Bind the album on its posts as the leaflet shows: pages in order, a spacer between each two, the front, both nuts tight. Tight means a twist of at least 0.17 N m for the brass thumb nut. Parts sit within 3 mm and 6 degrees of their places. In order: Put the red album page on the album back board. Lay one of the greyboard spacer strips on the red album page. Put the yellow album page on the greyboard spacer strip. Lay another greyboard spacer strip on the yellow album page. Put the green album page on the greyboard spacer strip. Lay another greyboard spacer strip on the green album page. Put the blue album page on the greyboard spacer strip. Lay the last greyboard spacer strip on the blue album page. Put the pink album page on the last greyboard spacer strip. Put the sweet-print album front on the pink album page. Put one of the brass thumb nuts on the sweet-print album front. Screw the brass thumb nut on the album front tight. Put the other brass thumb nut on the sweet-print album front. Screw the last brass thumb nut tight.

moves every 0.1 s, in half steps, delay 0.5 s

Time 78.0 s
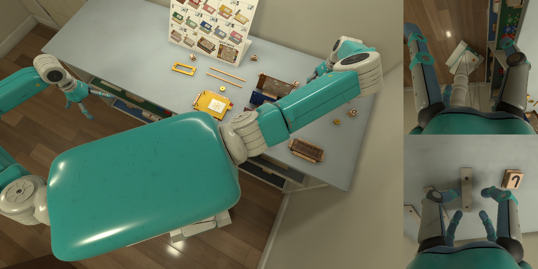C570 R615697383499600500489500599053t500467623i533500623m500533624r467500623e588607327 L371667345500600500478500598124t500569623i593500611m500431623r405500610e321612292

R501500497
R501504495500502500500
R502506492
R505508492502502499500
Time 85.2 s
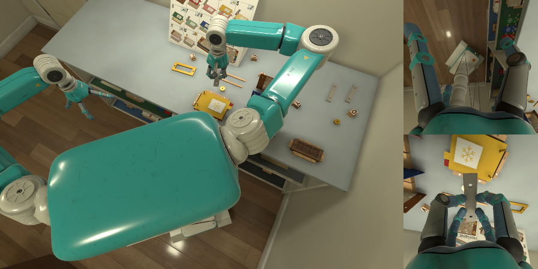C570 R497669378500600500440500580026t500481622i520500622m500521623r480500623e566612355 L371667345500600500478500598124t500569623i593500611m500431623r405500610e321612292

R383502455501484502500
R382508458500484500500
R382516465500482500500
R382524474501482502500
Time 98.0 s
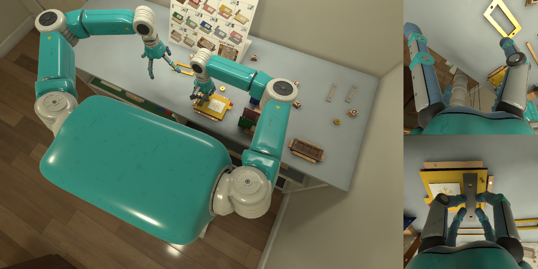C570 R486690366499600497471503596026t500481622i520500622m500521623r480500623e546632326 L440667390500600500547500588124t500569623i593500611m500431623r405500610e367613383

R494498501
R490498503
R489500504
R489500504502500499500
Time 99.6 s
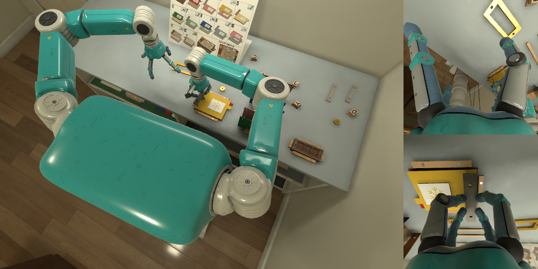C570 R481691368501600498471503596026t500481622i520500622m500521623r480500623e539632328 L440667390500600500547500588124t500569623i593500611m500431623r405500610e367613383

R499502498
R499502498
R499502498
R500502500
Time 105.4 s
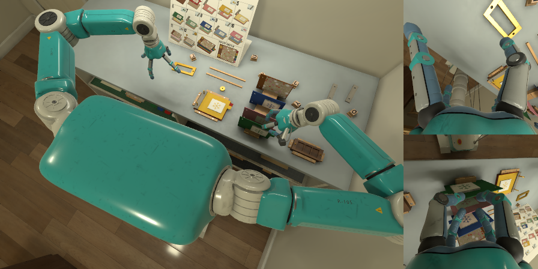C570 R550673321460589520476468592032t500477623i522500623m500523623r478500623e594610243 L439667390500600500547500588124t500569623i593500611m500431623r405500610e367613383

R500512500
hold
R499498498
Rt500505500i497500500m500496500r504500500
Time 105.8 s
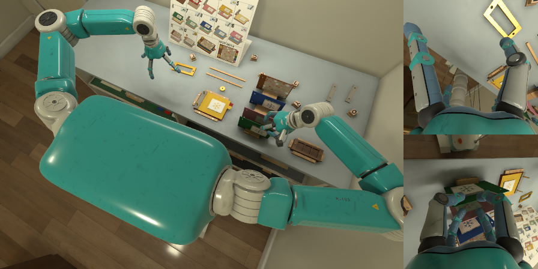C570 R550679322460589520476468592032t500477623i522500623m500523623r478500623e594614245 L439667390500600500547500588124t500569623i593500611m500431623r405500610e367613383

Rt500506500i496500500m500495500
Rt500506500m500495500r504500500
Rt500506500i496500500m500495500r505500500
Rt500506500i496500500m500495500
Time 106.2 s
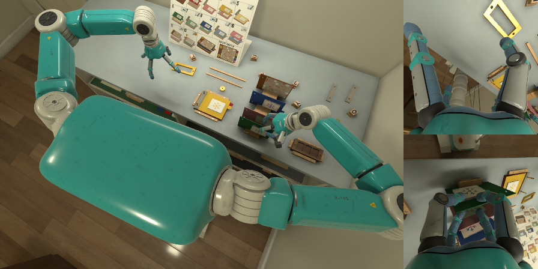C570 R550682322460589520476468592032t500477623i522500623m500523623r478500623e595616245 L439667390500600500547500588124t500569623i593500611m500431623r405500610e367613383

Rt500506500i496500500m500495500r505500500
Rt500506500i496500500m500495500r505500500
Rt500506500i496500500m500495500r505500500
Rt500506500i496500500m500494500r505500500
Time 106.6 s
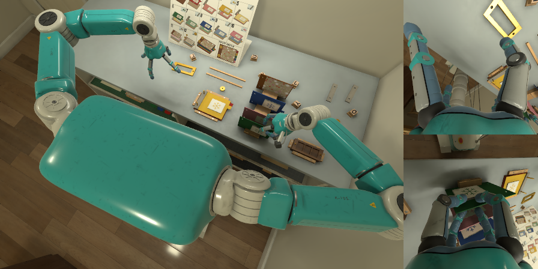C570 R550682322460589520476468592023t500482623i519500623m500519623r481500623e595616245 L439667390500600500547500588124t500569623i593500611m500431623r405500610e367613383

Rt500506500i495500500m500494500r505500500
Rt500500499i495500500m500499499r501500500
Ri495500500
Ri495500500
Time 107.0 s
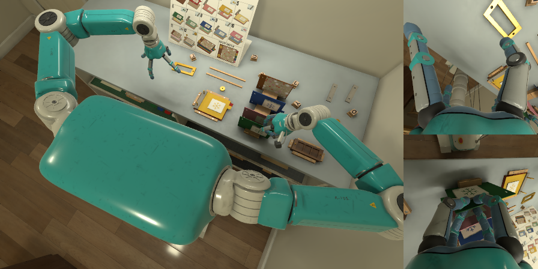C570 R550682322460589520476468592009t500491624i515500623m500513623r486500623e595616245 L439667390500600500547500588124t500569623i593500611m500431623r405500610e367613383

Rt500501499i494500499
Ri495500499r502500499
Rt500505497i493500496m500493497r508500496
Rt500509495i488500492m500487493r513500493
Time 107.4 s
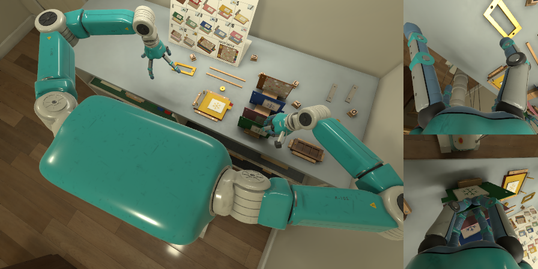C570 R550682322460589520476468592005t500493624i510500623m500511624r489500624e595616245 L439667390500600500547500588124t500569623i593500611m500431623r405500610e367613383

Rt500511494i485500490m500484491r516500491
Rm500486492r514500492
hold
hold
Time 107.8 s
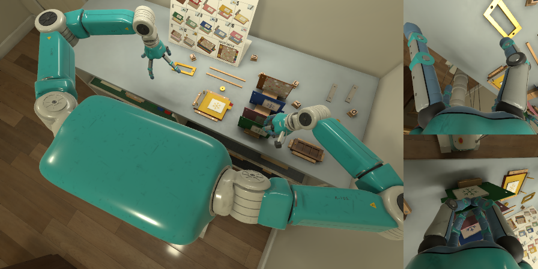C570 R550682322460589520476468592006t500492624i508500624m500511623r489500624e595616245 L439667390500600500547500588124t500569623i593500611m500431623r405500610e367613383

R499484498t500510494
R500466500
R495444503
R486430511 L502496496502500499500
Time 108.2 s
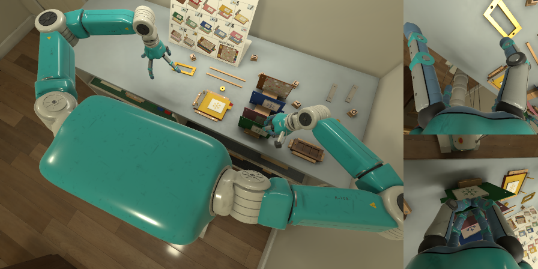C570 R550682322460589520476468592002t500493623i507500623m500508622r492500622e595616245 L439667390500600500547500588124t500569623i593500611m500431623r405500610e367613383

R468422528e503484528 L520490483509500495500
R448422545498500501500 L542482468514500489500
R435426559493500504500m501488493r512500493 L564474451523500484500
R431438569486500508500 L580470439530500480500
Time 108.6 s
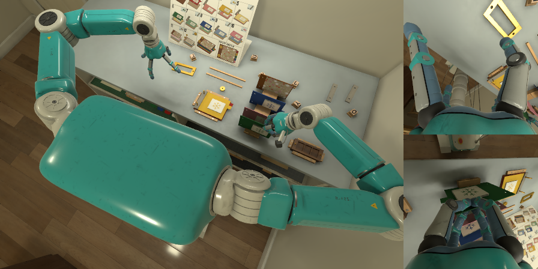C570 R550679322460589520476468592002t500493623i507500623m500508622r492500622e595614245 L440667390500600500547500588124t500569623i593500611m500431623r405500610e367613383

R436458577471500515500 L588468434532502479500
R442476583458500523500 L588468434532502479500
R448492582448500526500 L588468434533500478500
R454502576448500526500 L586468433533500478500
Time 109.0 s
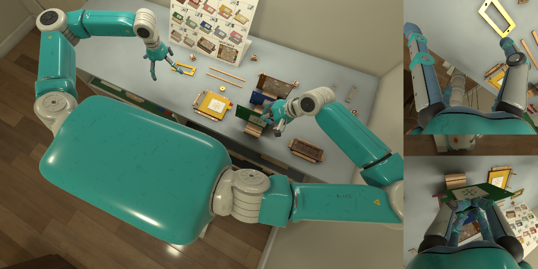C570 R543664328460589520476468592002t500493623i507500623m500508622r492500622e595611251 L444666387504600506547493588124t500569623i593500611m500431623r405500610e369612383

R458506571448500526500 L587468432531500477500
R462506569450500525500 L590472435529500478500e621480472
R470504555461500521500e430514581 L594486447527500482500
R479502538473502514500t500511494m501488493e446506553 L596498457521502488500
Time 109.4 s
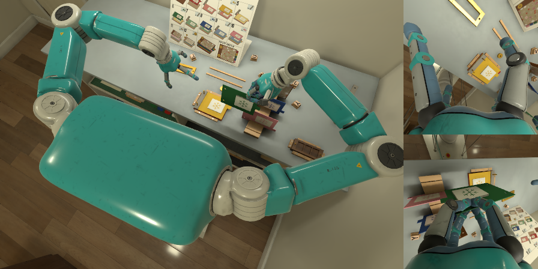C570 R528654346448585498479489597002t500493623i507500623m500508622r492500622e588620287 L465659373520593531544463582124t500569623i593500611m500431623r405500610e390610386

R490498518488502507500m501488493 L579506472512502493500
Rm501488493r512499494 L554514484
Rm501488493 L527508495
Rt501511493m502488493r512499494
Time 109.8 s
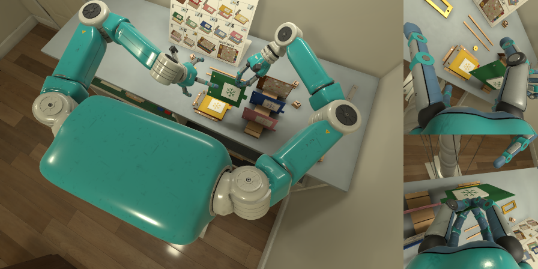C570 R519656360433567467476523594002t500493623i507500623m500508622r492500622e572626310 L484653360534579551536439571124t500569623i593500611m500431623r405500610e416606380

Ri486499491m502488493r512499493
Ri486499491m502488493r512499493
Ri486499491m502488493r512499493
Rt501511493i486499491m502488493r512499493
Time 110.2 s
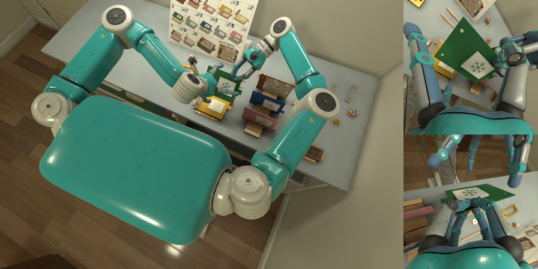C570 R517656364430560462476530592002t500494623i507500623m500508622r491500623e568626313 L500655355538574556533432566124t500569623i593500611m500431623r405500610e428607375

Rt501511493i486499491m502488493r512499493
Rt501511493i486499491m502488493r511499493
Rt501511493i486499491m502488493
Rt501511493i486499491m502488493
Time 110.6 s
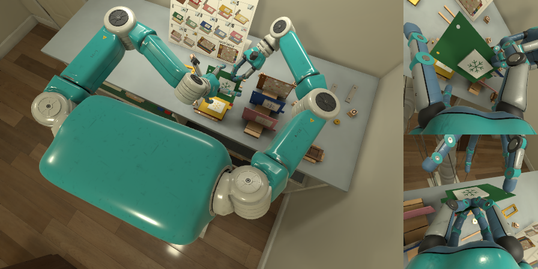C570 R517656364430561462476530592002t500494623i507500623m500508622r492500623e568626313 L500655355538573556533432566124t500569623i593500611m500431623r405500610e428607375

Rt501511493i486499491m502488493r511499494 L500500500
Rt501511493i486499491m502488493r511499494 L504512507502500496500
Rt501511493i486499491m502488493r511499494 L510526513506502494500
Rt501511493i486499491m502488493r511499494 L512528516
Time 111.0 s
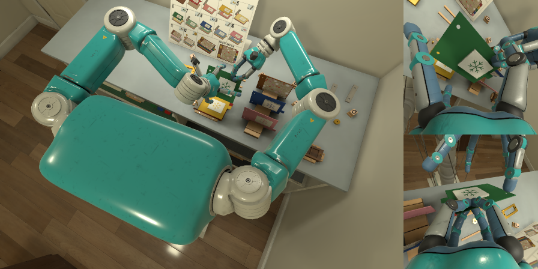C570 R517656364430561462476530592002t500494623i507500623m500508622r492500622e568626313 L500655355538573556533432566124t500569623i593500611m500431623r405500610e427607375

Rt501511493i486499491m502488493r511499494 L511524514503502498500
Rt501511493i486499491m502488493r511499494 L511520514
Rt501511493i486499491m502488493r511499494 L510516513
Rt501511493i486499491m502488493r511499494 L504508507
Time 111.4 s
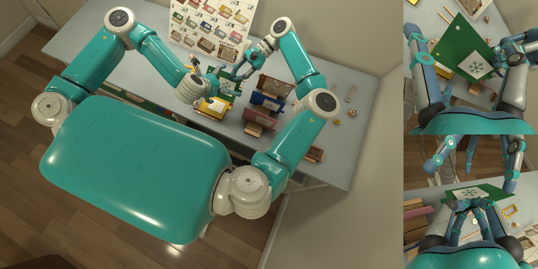C570 R517656364430561462476530592002t500494623i507500623m500508622r491500622e568626313 L501657356539572557532431565124t500569623i593500611m500431623r405500610e427609375

Rt501511493i486499491m503488493r511499494 L500502500
Rt501512493i486499492m503488494r511499495
Rt501512493i486499492m503488494r511499495 Lt500494500m500505500r499500499
Ri486499491m503488493r511499494 Lm500506500
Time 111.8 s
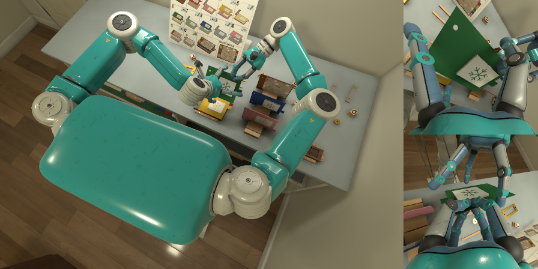C570 R517656364430561462476530592002t500494622i507500623m500508622r491500622e568626313 L503663360541570558532429563124t500569623i593500611m500431623r405500610e427612376

Rt501512493m503488493r511499494 Lt500495500m500506500
Rt501512493m503488493r511499494 Lt500498500m500505500
Rt501512492i486499491m503488493r511499494 Lt500498500m500505500r498500498
Rt501512492i486499491m503488493r511499494 Lt500498500m500506500
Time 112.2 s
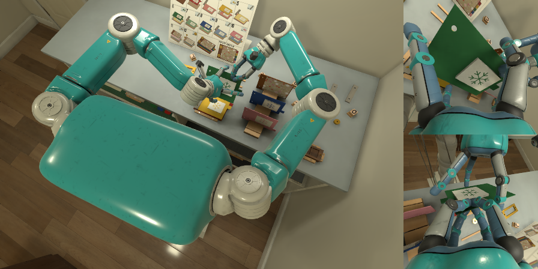C570 R517656364430561462476530592002t500494623i507500623m500508622r491500623e568626313 L504664361541570558532429563124t500569623i593500611m500431623r405500610e427613376

Rt501512492i486499491m503488493r510499494 Lt500497500m500506500
Rt501512492i486499491m503488493r510499494 Lt500497500m500506500
Rt501512492m503488493r510499494 Lt500497500m500500501
Rt501512493i486499492m503488493r510499495 Lt500499501i503500497m500505501r498500498
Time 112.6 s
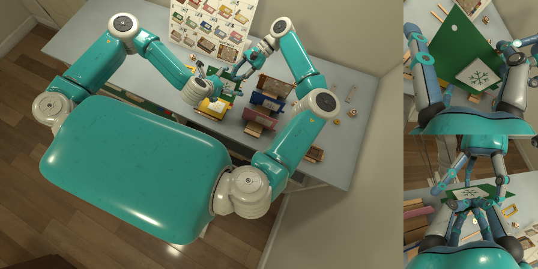C570 R517656364430561462476530592001t500494623i507500623m500508622r491500623e568626313 L504664361541570558532429563111t500562623i593500611m500438623r406500610e427613376

Rt501512493i486499492m503488493r510499495 Lt500495501i501500499m500512501r501500500
Rt501512493i486499492m503488493r510499495 Li498500501r503500502
Rt501512492i486499491m503488493r510499494 Lt500494500i497500502r504500503
Rt501512492i486499491m503488493r510499494 Li497500502r503500502
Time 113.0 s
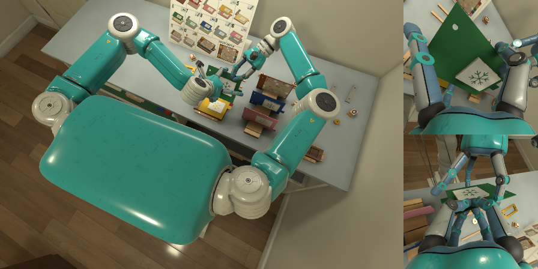C570 R517656364430561462476530592001t500494622i507500623m500508622r491500623e568626313 L504664361541570558532429563103t500560623i593500611m500443623r406500611e427613376

Rt501512492i486499491m503488493r510499494 Li499500501
Rt501512492i486499492m503488493r510499495
Rt501512492i486499492m503488493r510499495
Rt501509494i490499494m502491495r508499496 Li501500499r497500498
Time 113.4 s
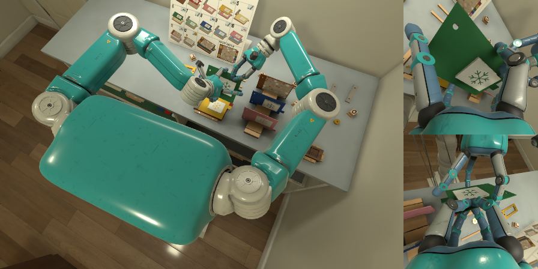C570 R517656364430561462476530592001t500494623i507500623m500508622r491500623e568626313 L504664361541570558532429563102t500559624i591500613m500444623r409500613e427613376

Rt500503498i496500498m501497498r503500499
Rt500499500i501500500m500501500r499500500
Rt500498500i502500500m500502500r498500500 Li498500501
Rt500497500i503500500m500503500r497500500 Li497500502r499500499
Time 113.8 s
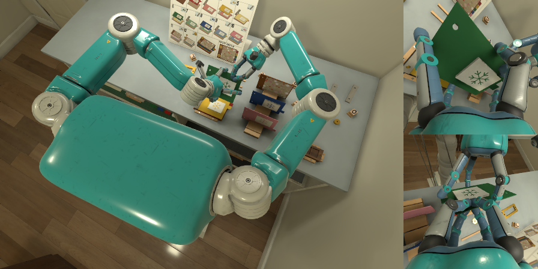C570 R517656364430561462476530592001t500494622i507500623m500508622r491500622e568626313 L504664361541570558532429563102t500559623i586500617m500444623r416500618e427613376

Rt500496500i504500500m500504500r496500500 Li496500502
Rt500491500i509500499m500509500r491500500
Rt500493500i508500500m500506500r493500500 Li497500501
Rr496500500 Li496500502
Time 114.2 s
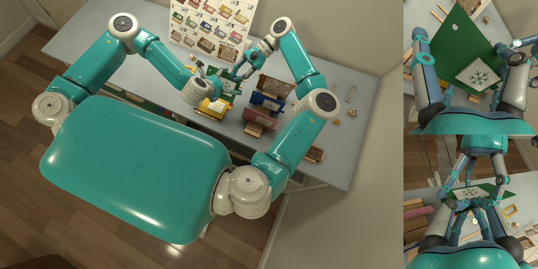C570 R517656364430561462476530592004t500492623i508500623m500509623r490500623e568626313 L504664361541570558532429563101t500559623i587500616m500444623r415500617e427613376

Ri502500501m500501501
R500496500t500495500i505500500m500505500r496500500 L498500497
R510488506t500487500i513500500m500513500r487500500 L494512485
R522478510499502498500t500485500i515500500m500515500r486500500 L486528476496500500500
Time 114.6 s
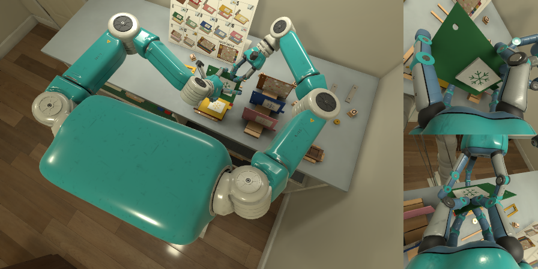C570 R517656364430561462476530592017t500485623i514500623m500515622r485500623e568626313 L504664361541570558532429563101t500559623i583500618m500444623r417500619e427613376

R540470504499506491500 L479542476479500508500
R551470495502514480500i506500500 L476552484464500517500
R547486470504524467500 L481548500454500520500
R534508443505532457500 L485540509450500522500
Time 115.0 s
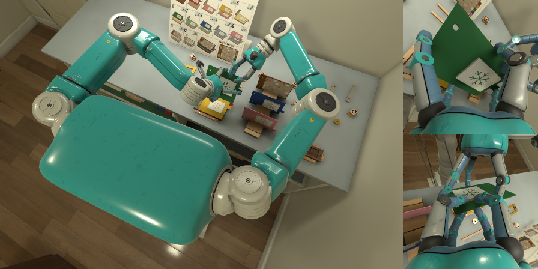C570 R517656364430561462476530592023t500482623i518500623m500518623r482500623e568626313 L504664361541570558532429563101t500559623i581500619m500444623r417500619e427613376

R526522426505536453500 L486534515448500522500
R523526421505540450500 L487536517446500523500
R521528422504540449500 L487544517451500520500
R521526422504540449500e530454433 L491552512461500516500
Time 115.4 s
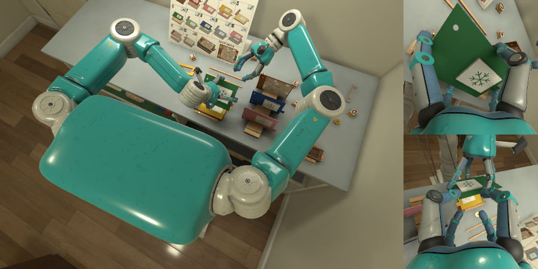C570 R526650365434568468486531594052t500467623i532500623m500533623r468500623e574620308 L499675356534583544537445575100t500559623i581500619m500445623r417500619e423621378

R521526422506540448500 L494546506476500510500
R521526422504540449500 L498530501491500505500
R516522437503532459500 L497512499
R512514453503524470500 L497504499500500500500
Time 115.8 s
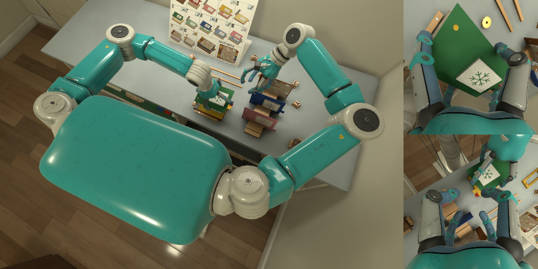C570 R532655352452586485518527595053t500467623i533500623m500533623r468500623e585615293 L496682359521597513543479588100t500559623i581500619m500445623r417500619e418626379

R506506475501514483500
hold
hold
R499498498 L500496500
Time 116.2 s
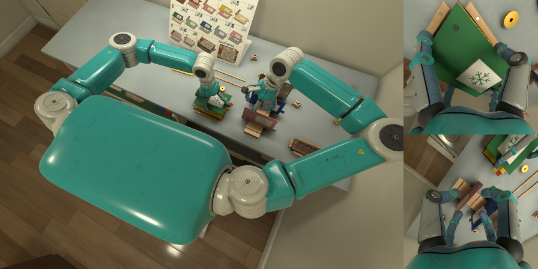C570 R537662336486599498553510584053t500467623i533500623m500533623r468500623e590606281 L495692360513599493544501590100t500559623i581500619m500445623r417500619e417633378

hold
hold
hold
L499500498504500502500
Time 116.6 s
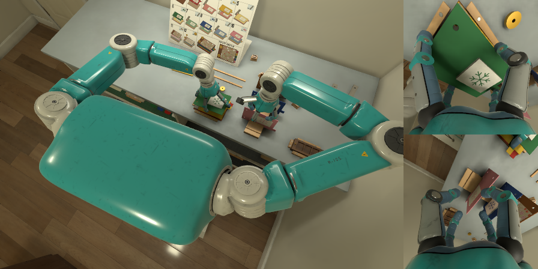C570 R540665330500600500563499578053t500467623i533500623m500533623r468500623e590605279 L495693360513599493544501590100t500559623i581500619m500445623r417500619e417633378

L499502498507502503500
L499504498508502505500
L499504498508502505500
L499504498505502504500
L499502498
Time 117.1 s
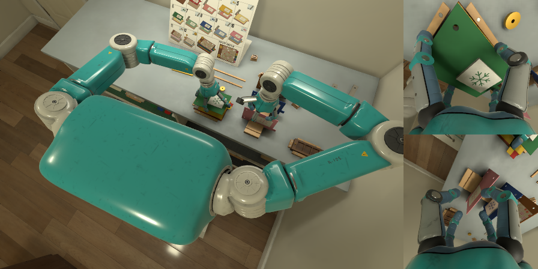C570 R540665330500600500563500578053t500467623i533500623m500533623r468500623e590605279 L495693360513599493544501590100t500559623i581500619m500445623r417500619e417633378

L499502498
L499502498
L499502498
L499502498
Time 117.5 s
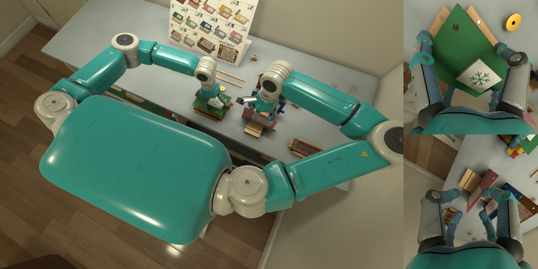C570 R540665330500600500563500578053t500467623i533500623m500533623r468500623e590605279 L495694360509600498545497589100t500559623i581500619m500445623r417500619e420632377

hold
L500502500
L502504499
L501506497
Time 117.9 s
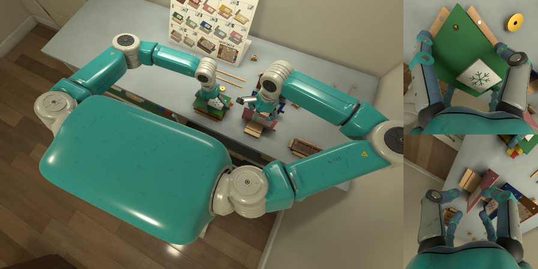C570 R540665330500600500563500578053t500467623i533500623m500533623r468500623e590605279 L495695360508600498545498589100t500559623i581500619m500445623r417500619e420633377

L499508498
L499508498
L499508498
L499508498
